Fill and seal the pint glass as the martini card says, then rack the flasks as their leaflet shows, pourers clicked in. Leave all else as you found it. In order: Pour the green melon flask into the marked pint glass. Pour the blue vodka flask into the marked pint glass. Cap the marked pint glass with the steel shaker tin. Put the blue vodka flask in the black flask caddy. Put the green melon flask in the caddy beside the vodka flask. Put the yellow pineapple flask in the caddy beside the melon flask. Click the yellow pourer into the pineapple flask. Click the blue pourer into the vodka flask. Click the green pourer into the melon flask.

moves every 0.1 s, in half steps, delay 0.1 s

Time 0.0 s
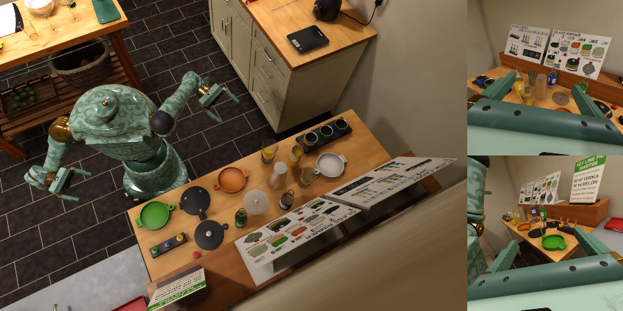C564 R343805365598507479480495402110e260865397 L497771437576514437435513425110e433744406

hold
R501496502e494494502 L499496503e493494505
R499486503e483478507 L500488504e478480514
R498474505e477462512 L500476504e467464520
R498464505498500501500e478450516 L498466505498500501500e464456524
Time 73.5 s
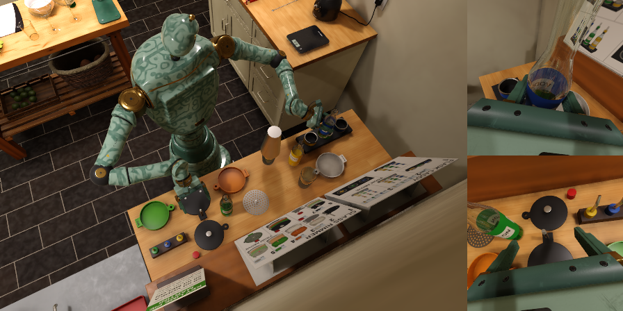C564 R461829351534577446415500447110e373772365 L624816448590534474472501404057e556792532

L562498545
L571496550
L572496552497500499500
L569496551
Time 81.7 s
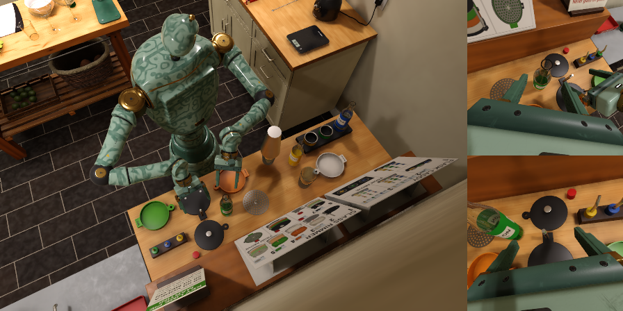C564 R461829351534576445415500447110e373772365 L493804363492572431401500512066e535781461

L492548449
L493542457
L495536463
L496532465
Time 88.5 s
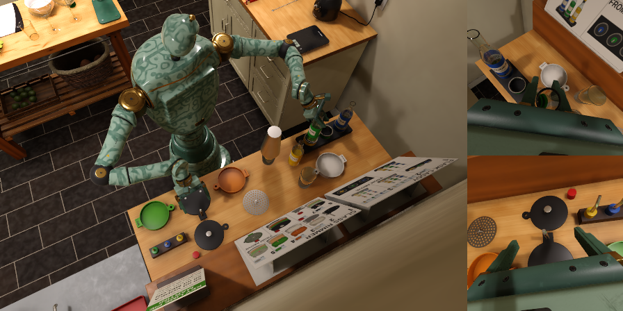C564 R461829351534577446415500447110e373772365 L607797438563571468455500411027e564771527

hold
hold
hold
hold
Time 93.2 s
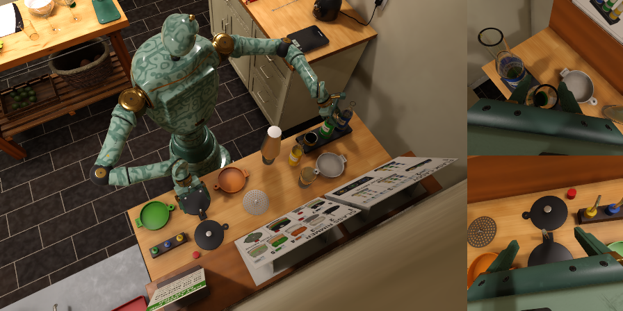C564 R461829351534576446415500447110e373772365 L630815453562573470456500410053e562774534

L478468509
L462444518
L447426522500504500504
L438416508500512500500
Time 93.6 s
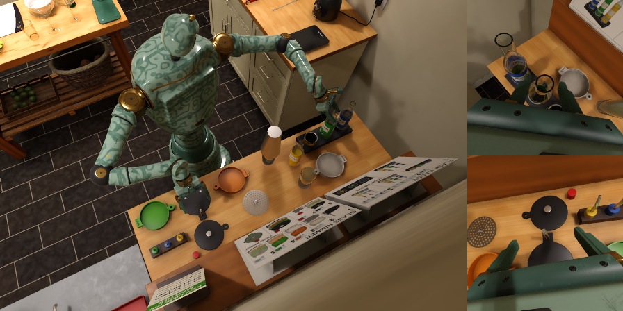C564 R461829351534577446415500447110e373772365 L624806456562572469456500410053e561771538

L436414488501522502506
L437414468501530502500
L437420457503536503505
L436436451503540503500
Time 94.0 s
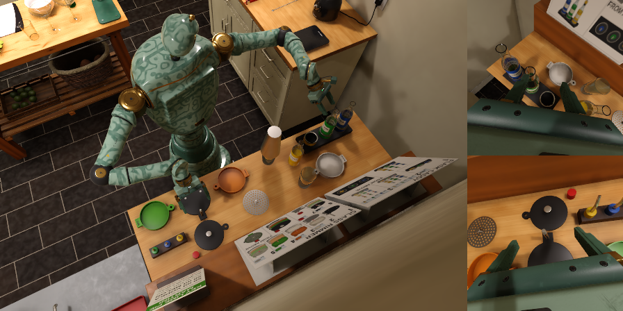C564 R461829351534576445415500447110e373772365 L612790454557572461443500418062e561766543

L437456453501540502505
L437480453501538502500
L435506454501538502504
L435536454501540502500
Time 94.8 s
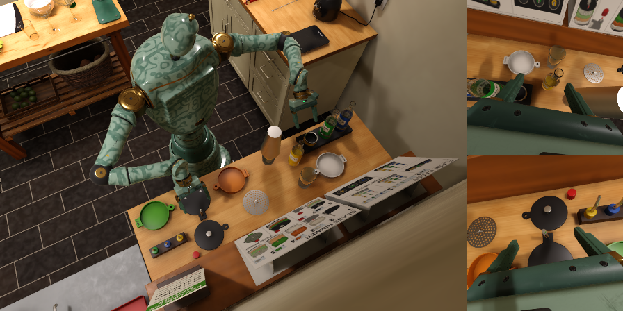C564 R461829351534576445415500447110e373772365 L584791433526575439407501463081e562768538

L471538482501516502500
L484518492501510502500
hold
hold
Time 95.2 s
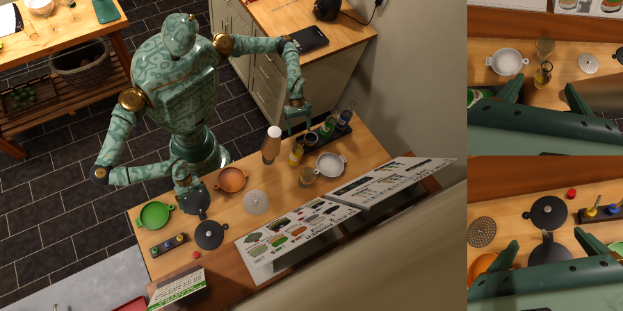C564 R461829351534576446415500447110e373772365 L577801429515575436403500477081e562772535

L502512490498498501494
L505526476498498501482
L508540462
L510550452
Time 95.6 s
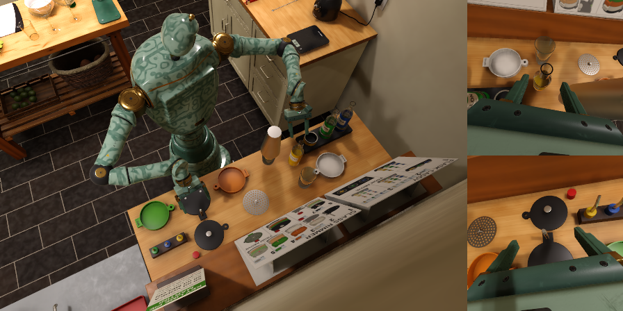C564 R461829351534576445415500447110e373772365 L577805425516575436403500476063e562773533

L511550454
L508544462
L507534469
L506526478499500498497
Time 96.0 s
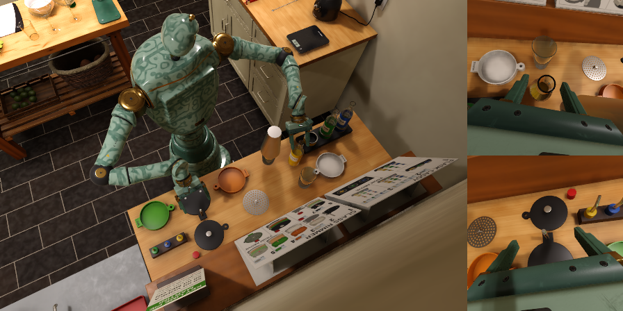C564 R461829351534577446415500447110e373772365 L579814417515575436403499476063e562779524

L502514488
L501504497
hold
hold
L498498501500500500460
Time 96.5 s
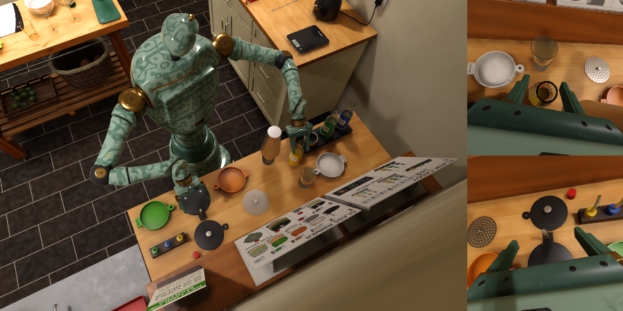C564 R461829351534576446415500447110e373772365 L580818413516575436403500476060e561782521

L498498501500500500460
L500498500500500500470
hold
hold
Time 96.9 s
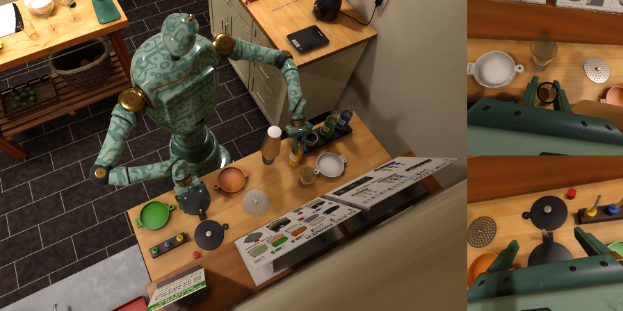C564 R461829351534576446415500447110e373772365 L580818413516575436403500476028e561782521

L498490501
L498478501
L500458500
L501446502
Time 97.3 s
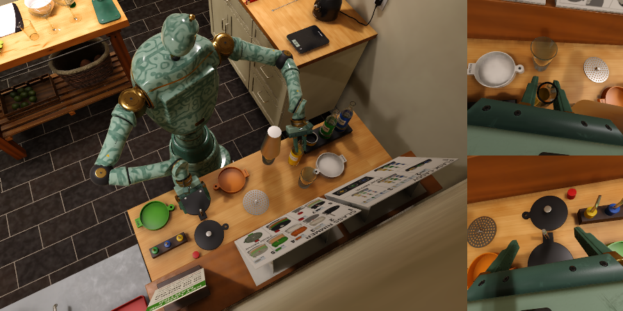C564 R461829351534577446415500447110e373772365 L580816413516575436403500476028e562781521

L499450503
L498466501
L500482500
hold
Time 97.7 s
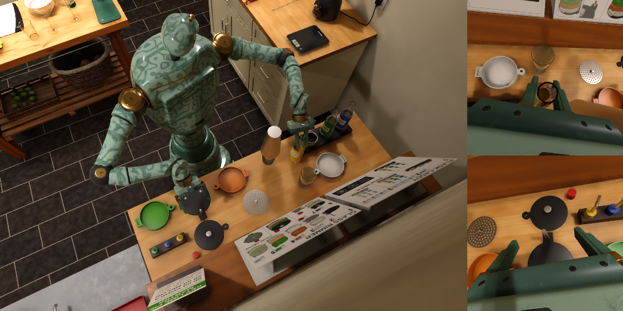C564 R461829351534576446415500447110e373772365 L580807413516575436403500476028e563777520

hold
hold
L497492508500494500500
L498488516500488500500
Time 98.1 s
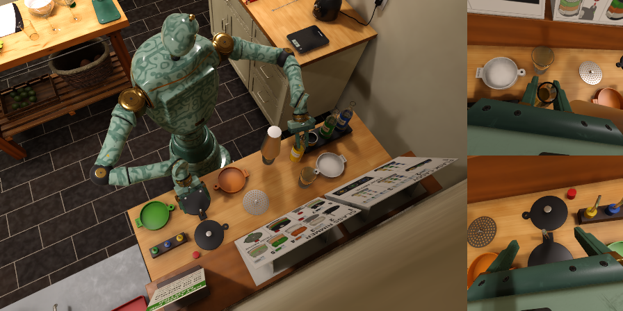C564 R461829351534577446415500447110e373772365 L580807413516575436403500476028e563777520

L499484529499480498500
L497480538499472498500
L495476545500466500500
L495474545498464501500
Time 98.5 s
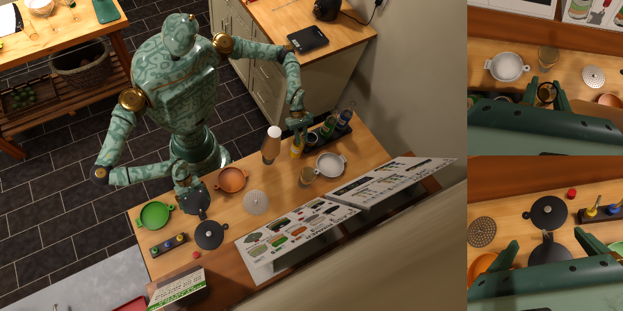C564 R461829351534577446415500447110e373772365 L580804419525575439407500462028e563775524

L496474547497464499500
L496474547499464498500
L497474545500466500500
L496476543500468500500
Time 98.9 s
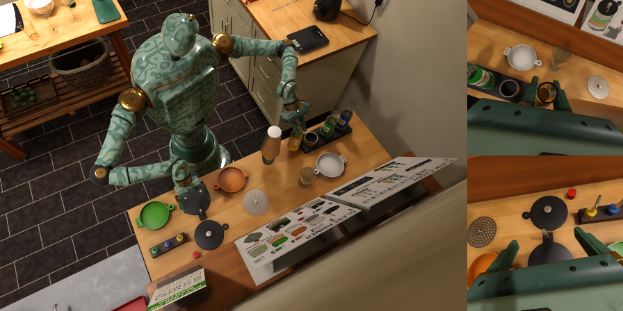C564 R461829351534576446415500447110e373772365 L579799429541574447421500439028e563772529

L496482532500476500500
L498488520500484500500
L498492510
hold
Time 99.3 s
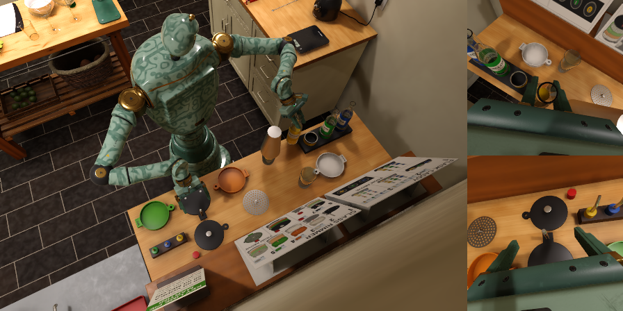C564 R461829351534576446415500447110e373772365 L579796436549574455433499426028e563770531

hold
hold
L508498503
L518498508
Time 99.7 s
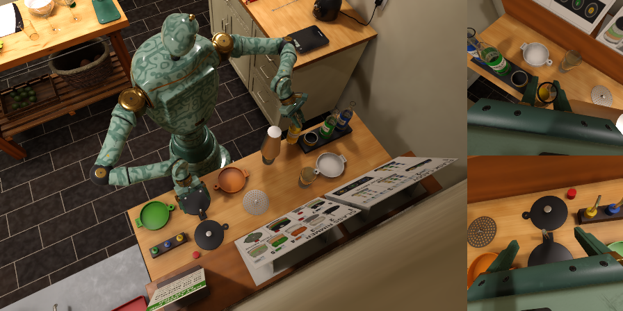C564 R461829351534577446415500447110e373772365 L579796436550574456434499425028e563770531

L535496511502500499500
L551496513
L563498517
L574498521
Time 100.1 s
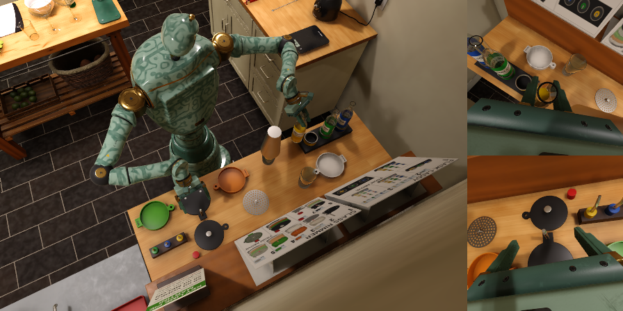C564 R461829351534576446415500447110e373772365 L586796438550575456434500425028e563769533

L577496522
L567500520
L542512513
L520522507
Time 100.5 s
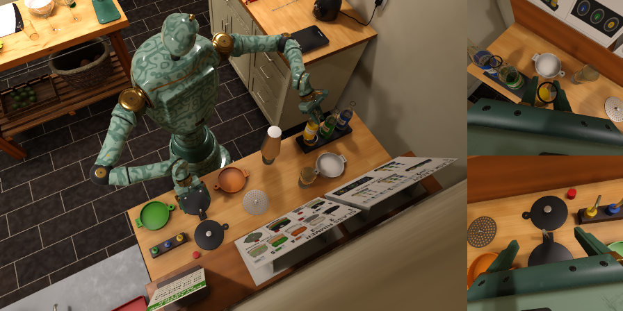C564 R461829351534576446415500447110e373772365 L602797442550575456434500425028e562769536

L506526504
L502526504
L499522503
L496516502
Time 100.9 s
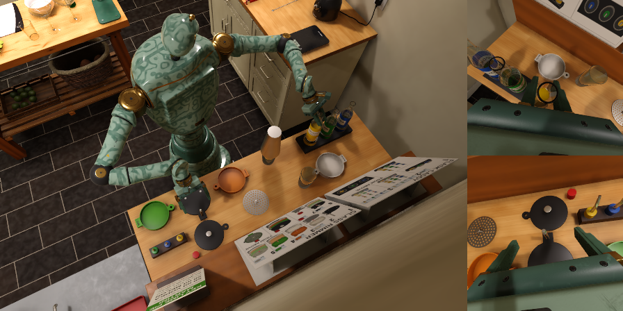C564 R461829351534577446415500447110e373772365 L606802443550574456434500425028e562771537

L496506502
hold
L498498501503500501500
L498496501
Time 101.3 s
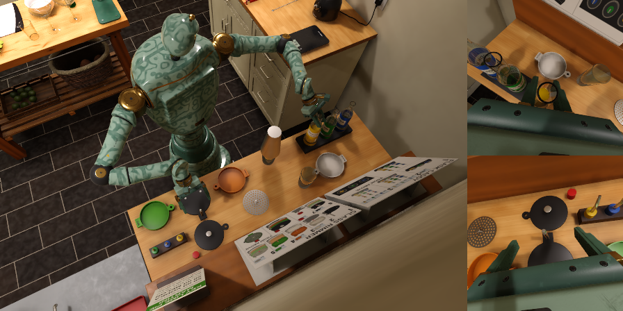C564 R461829351534577446415500447110e373772365 L606805443550574456434500425028e561772538

hold
hold
L499502503
L498510501
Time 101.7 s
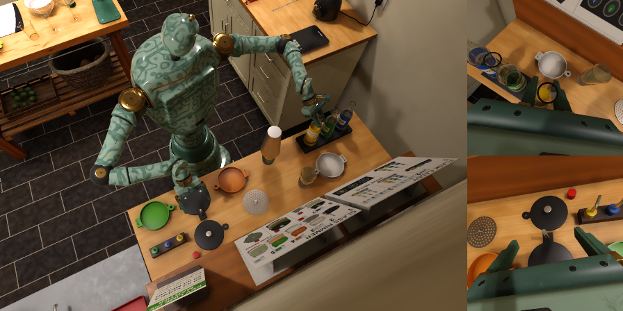C564 R461829351534577446415500447110e373772365 L606805443550575457434500425028e561772537

L496520502
L496522502
L499518503
L499514503
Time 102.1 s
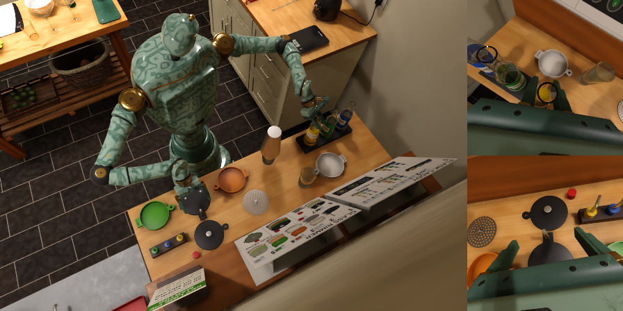C564 R461829351534577446415500447110e373772365 L606809443550575457434501425028e561773537

hold
L498506501500500500526
hold
hold
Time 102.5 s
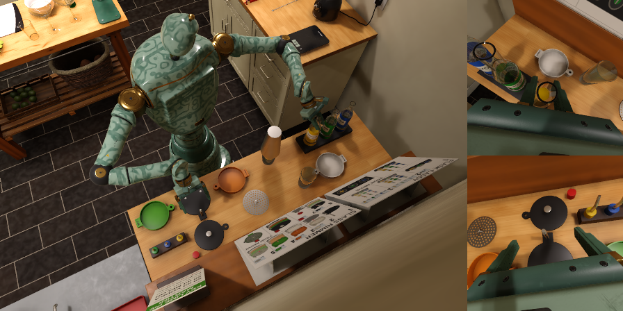C564 R461829351534576446415500447110e373772365 L605811443550575456434500425045e561774538

L498500501
hold
hold
hold
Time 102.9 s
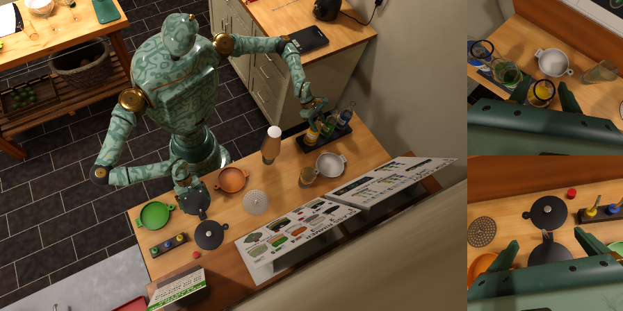C564 R461829351534576446415500447110e373772365 L605812443550575456434500425054e561774537

R491492493500502500500 L493484505
R480484484500506500500 L488464512
R464472472499512498500 L478438520
R449462461500516500500 L469418524
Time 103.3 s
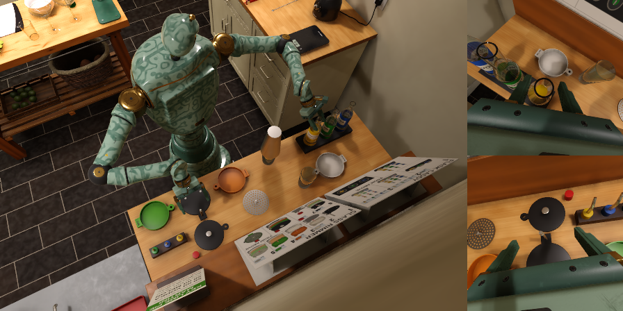C564 R460828350534577445415500448110e371771365 L605809443550575456434500425054e561772539

R439454452500520500500 L462404523503500503500
R437452448500522500500 L456408514507502506500
R439454448500520500500 L444430485515506515500
R446458453500518500500 L431452453524510527500e524470412
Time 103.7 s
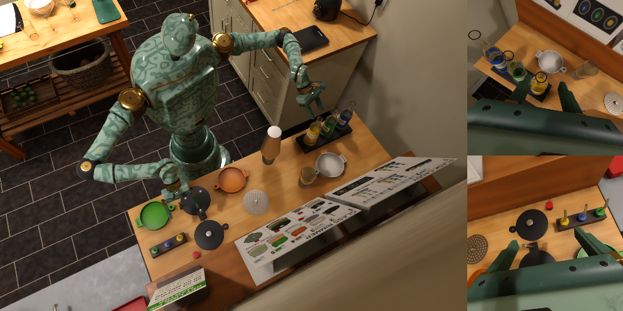C564 R448819341527576441409500459110e361765369 L598792448549576457434501425054e561766542

R459470465501514502500 L425468434530512531500
R475480478499508503500 L422474428533512532500
R487490490498504501500 L420476427535514531500
L421474431535514531500
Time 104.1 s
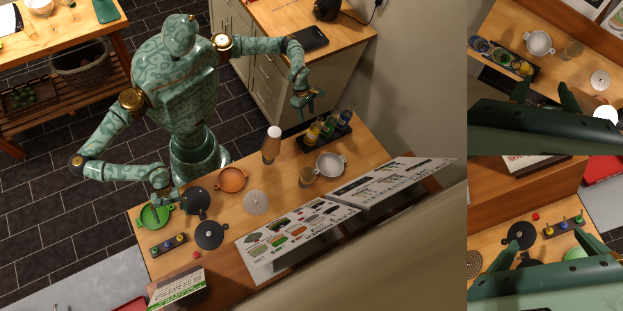C564 R438811332519577438404500471110e355763372 L580781436527592472427500431054e565758519

L428476437533512527500
L436480445527510523500
L453484459520508517500
L470490476514504512500
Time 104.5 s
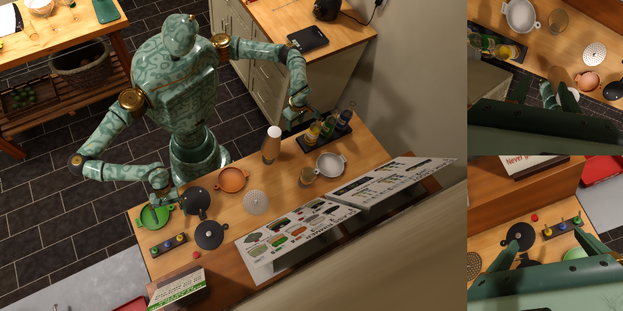C564 R437811331519576438404500471110e355763372 L566777423507599492421501438054e560746494

L487494490504502505500
hold
hold
hold
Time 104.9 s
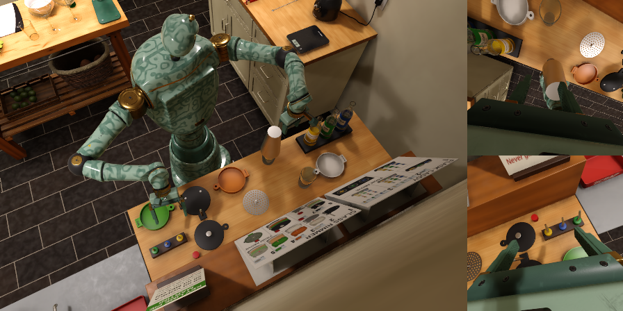C564 R437811331519576438404500471110e355763372 L560775418500600500419500441054e557743488

L498500501
B501498495
B502495485
B504492473
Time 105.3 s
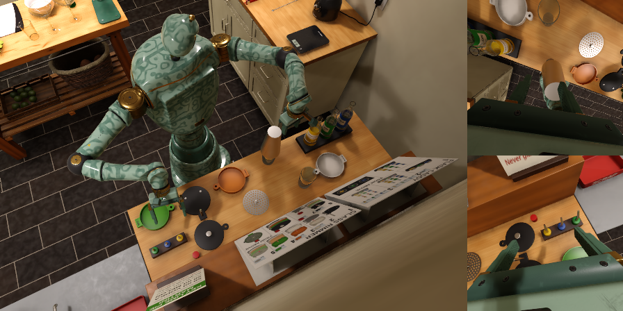C564 R435811331518576438404500472110e354763372 L559775417500600499419500442054e557743487

B505489463
B507486454
B508483445
B509480437
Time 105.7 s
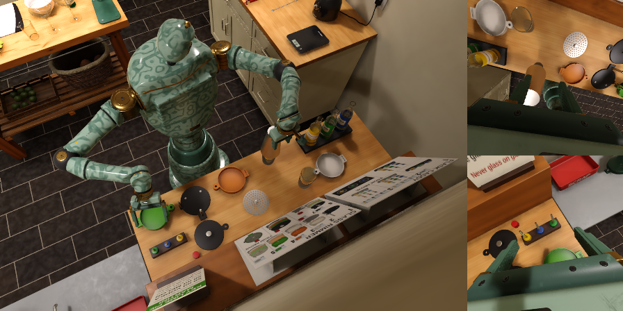C564 R413811326510576436401500484110e340763376 L547775396500600499412500452054e554743469

B509478432
B510477427
B510476424
B510475422
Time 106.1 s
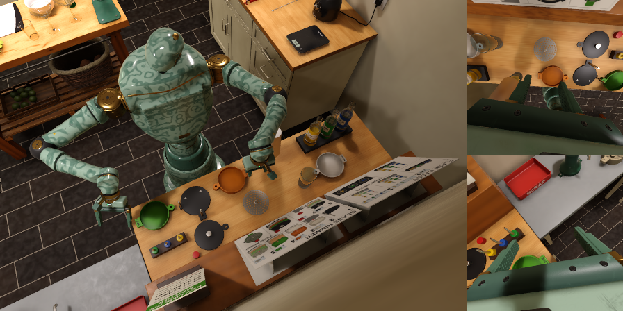C564 R374811325496576435400500506110e314763388 L519775364500600500404500472054e542743435

B511475421
B510476424
B510477427
L502498504500500500500 B509479432
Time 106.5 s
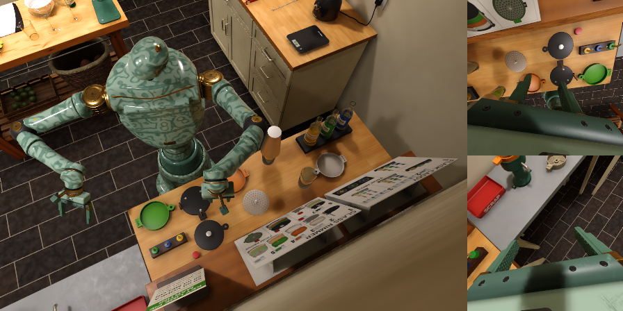C564 R332811332481576438404500529110e289763409 L482775337500600500400500495054e521743401

B508481438
B508483446
B507486457
B505489466
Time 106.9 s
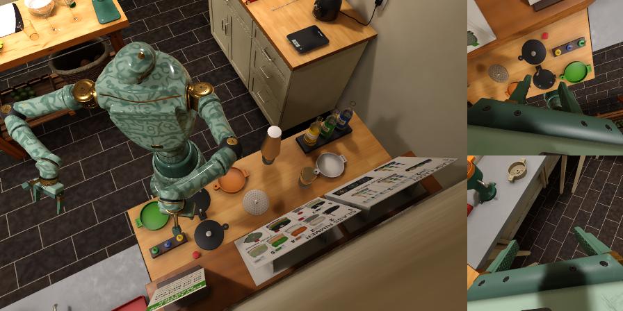C564 R302811345471576442411500545110e272763429 L451775323500600500401500513054e499743377

B503493476
B502496487
hold
hold
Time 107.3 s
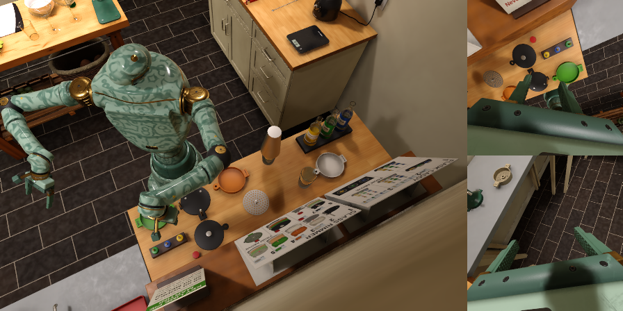C564 R292811351467576444414500551110e266763438 L440775320500600500402500519054e488743369

hold
hold
hold
L500516500
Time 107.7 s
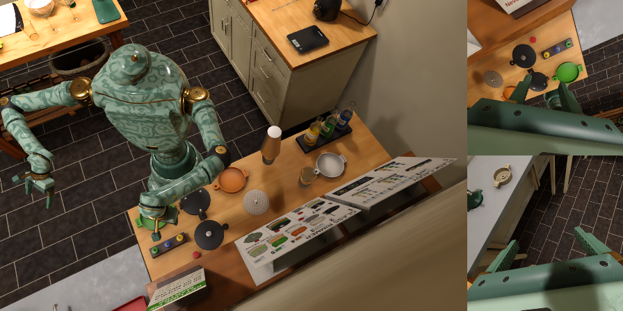C564 R292811351467576444414500551110e266763438 L440775320500600500402500519054e488743369

L500536500
L498566501
L496590502
L496602502
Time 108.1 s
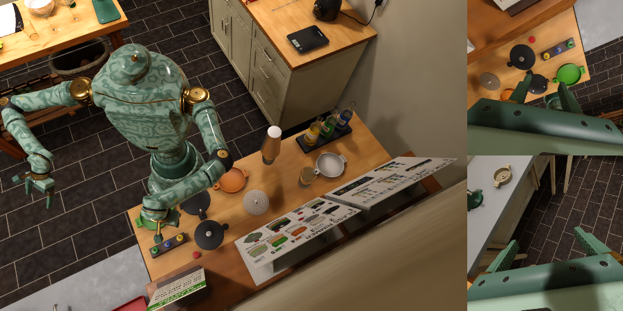C564 R292811351467576444414500551110e266763438 L440783320500600500402500519054e490749368

L496608502
L496608502500502500500
L494606502
L494602502
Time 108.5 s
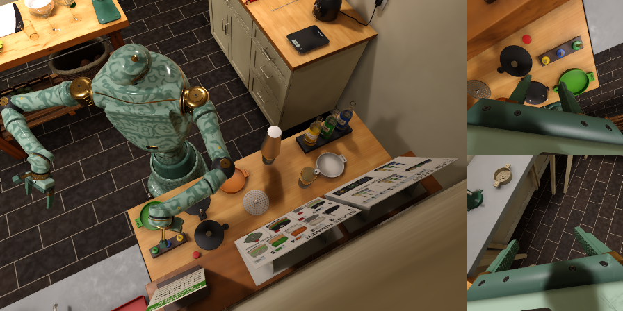C564 R292811351467576444414500551110e266763438 L439810319500600500402500519054e491764368

L496598502
L498574501
L499548503
L499520503
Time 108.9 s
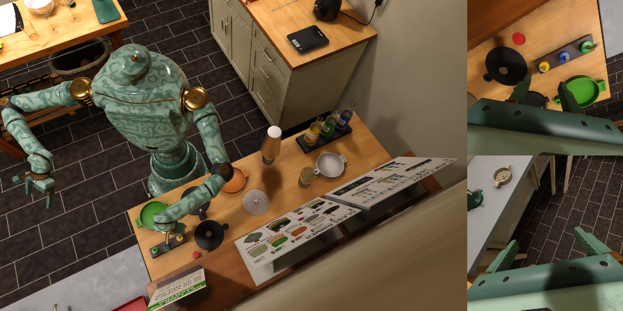C564 R292811350467576444414500551110e266763438 L438828319500600501402500519054e490777370

hold
hold
hold
hold
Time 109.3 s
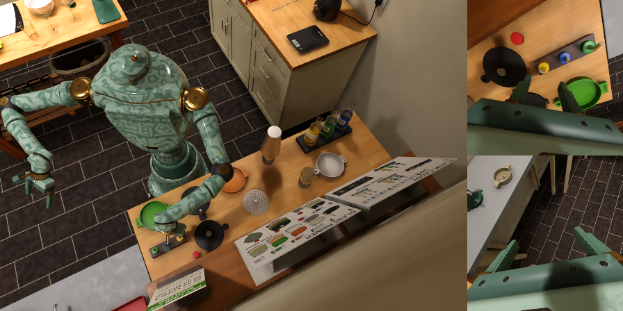C564 R292811351467576444414500551110e266763438 L438830320500600500402500519054e490779370

L500500500
L499500498
L497498499
hold
hold
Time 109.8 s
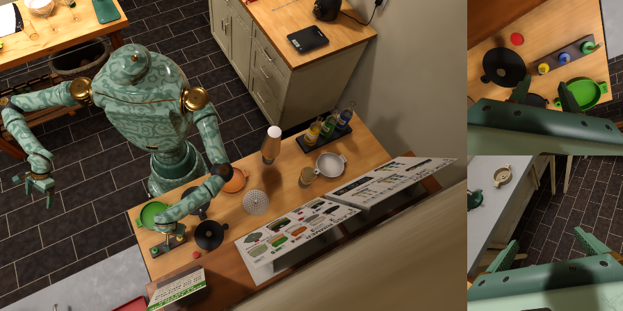C564 R292811350467576444414500551110e266763438 L438830319500600500402500519054e489779370

hold
L504516500500500500497
L508534499500500500495
L507554497
